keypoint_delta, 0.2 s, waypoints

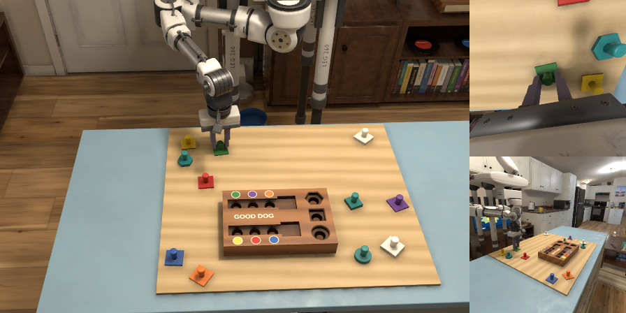R -44 1054 1114, 0 100 1, -98 0 -19, 28. Base. Camera 1093, 0 71 71, 100 0 0

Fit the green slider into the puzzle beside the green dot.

R500500500486499497514499503 B500501500
